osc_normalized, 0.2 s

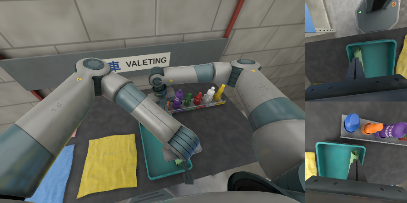R 508 -176 124, -13 -20 -97, 1 -98 20, 2. L 278 -178 123, 14 -21 -97, -1 98 -21, 2. Base. Head -12 48. Camera 133 -18 685, 65 -14 -75, -21 -98 0

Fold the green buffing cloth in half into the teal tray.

[-0.002, 0.076, -0.066, -0.025, 0.002, 0.000, 1.00, 0.001, 0.070, -0.063, -0.034, -0.005, 0.001, 1.00, 0.000, 0.000, 0.000, 0.000, 0.000]
